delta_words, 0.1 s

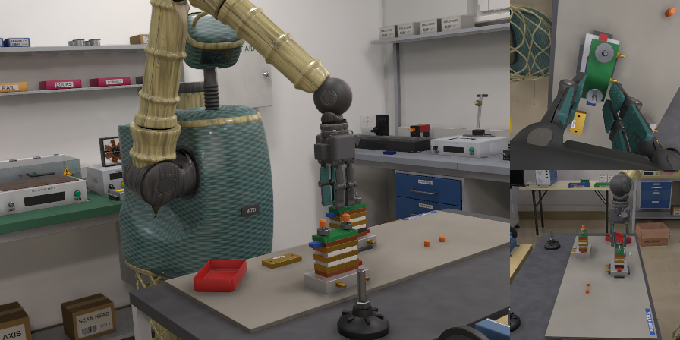R 173 276 1337, 1 100 0, 49 -1 -87, 37. Camera 410, -1 15 99, 100 6 0

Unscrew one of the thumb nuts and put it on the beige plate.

R right 0 close 37
